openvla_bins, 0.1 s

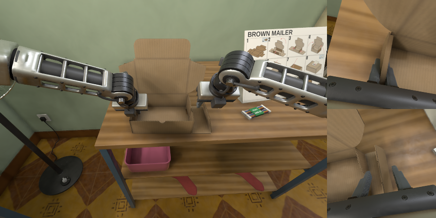R 158 -17 508, -1 34 94, 100 0 1, 50. L -109 8 566, 0 31 95, 100 0 0, 9. Base. Head 0 42. Camera 410, 0 -74 -67

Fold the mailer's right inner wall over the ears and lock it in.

128 132 131 128 128 128 116 128 128 128 128 128 128 0 128 128 128 128 128
